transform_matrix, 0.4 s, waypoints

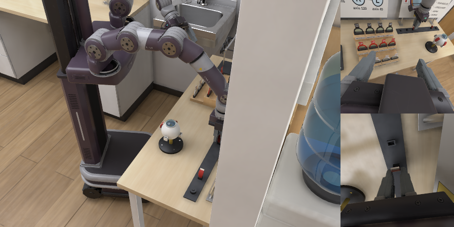R 552 -354 43, -4 -9 -100, 93 -36 0, 17. L 383 52 243, 53 -65 -54, -73 -68 11, 94. Base. Camera 455 -1317 1062, -8 73 -68, 99 10 -1
right matrix: 0.354 0.934 -0.036 0.552 0.930 -0.356 -0.088 -0.354 -0.095 -0.002 -0.995 0.043; gripper: 0.017
left matrix: 0.434 -0.728 0.530 0.383 -0.336 -0.677 -0.655 0.052 0.836 0.106 -0.539 0.243; gripper: 0.094
base: 0.000 0.000 0.000

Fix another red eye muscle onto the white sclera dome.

right matrix: -0.029 0.996 0.085 0.517 0.968 0.050 -0.246 -0.360 -0.249 0.075 -0.965 0.104; gripper: 0.010
left matrix: 0.434 -0.728 0.530 0.383 -0.336 -0.677 -0.655 0.052 0.836 0.107 -0.538 0.243
